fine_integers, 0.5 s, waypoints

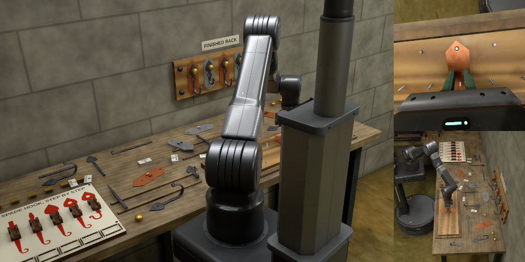R 324 -582 838, 0 -1 -100, 18 98 -1, 20. Base. Camera -518 598 1572, 69 -58 -43, -66 -74 -5
32447,-58216,83842,-2797,-31253,127,2025,0,0,0

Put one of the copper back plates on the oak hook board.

32504,-58204,83750,-2796,-31245,111,3824,0,0,0
